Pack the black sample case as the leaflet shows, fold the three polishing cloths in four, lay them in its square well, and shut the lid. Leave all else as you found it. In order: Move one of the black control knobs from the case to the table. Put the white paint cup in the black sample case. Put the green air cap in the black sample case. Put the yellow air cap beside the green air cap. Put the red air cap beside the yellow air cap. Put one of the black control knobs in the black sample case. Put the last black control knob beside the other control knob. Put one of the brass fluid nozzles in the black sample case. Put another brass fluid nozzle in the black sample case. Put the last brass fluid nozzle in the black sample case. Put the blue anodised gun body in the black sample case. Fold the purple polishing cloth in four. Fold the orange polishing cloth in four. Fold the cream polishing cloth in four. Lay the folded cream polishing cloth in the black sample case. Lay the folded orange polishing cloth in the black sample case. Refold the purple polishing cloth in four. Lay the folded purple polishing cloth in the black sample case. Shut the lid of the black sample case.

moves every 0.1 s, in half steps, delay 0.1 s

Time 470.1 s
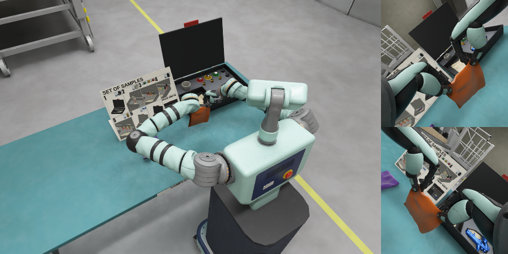C548 R520740503480598494434491575000t514535602i516547604m504546604e607741502 L502739493516598513526509404001t511467605i516456606m504451604e448705416

B511456507
B510460506
B509465505
B508471504
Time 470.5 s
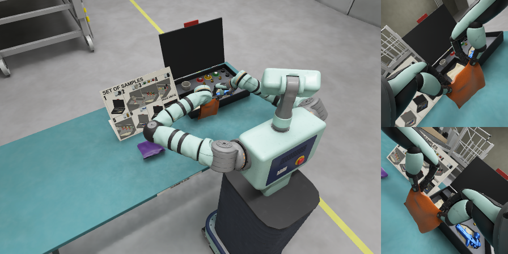C548 R533740517480598493432491573000t514535602i516547604m504546604e619741517 L515739507516598514528509405001t511467605i516456606m504451604e462705428

B506477503
B504482503
B503487502
B502493501
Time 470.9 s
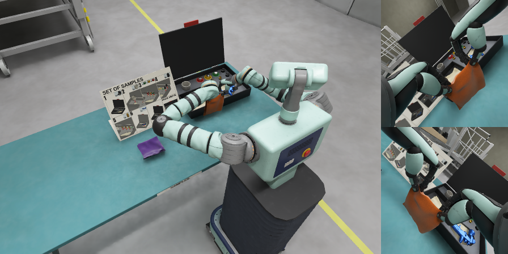C548 R541740526480598493431491572000t514535602i516547604m504546604e626741526 L524739516515598514530509405001t511467605i516456606m504451604e470705434

hold
hold
hold
hold
